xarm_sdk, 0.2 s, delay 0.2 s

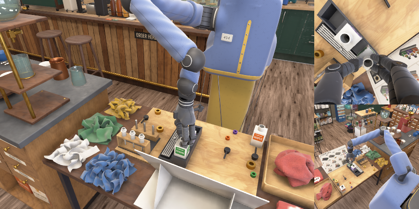R 803 -62 140, 4 0 -100, 69 72 3, 16, tips 0 -19 176, 15 19 178, -15 20 177. Base. Camera 1486 166 803, -74 -38 -56, -45 89 -1
arm.set_servo_cartesian([803.0, -62.4, 140.3, 178.5, 1.4, 136.0])
arm.set_gripper_position(91)
arm.move_thumb(0.0, -19.1, 175.9)
arm.move_index(15.2, 19.3, 177.9)
arm.move_middle(-15.2, 20.0, 177.3)
base.move(0.0, 0.0, 0.0)

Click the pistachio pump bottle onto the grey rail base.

arm.set_servo_cartesian([802.1, -61.8, 123.0, 178.5, 1.3, 136.0])
arm.set_gripper_position(6)
arm.move_thumb(0.0, 9.0, 161.8)
arm.move_index(15.2, -4.8, 167.8)
arm.move_middle(-15.2, -2.9, 167.3)
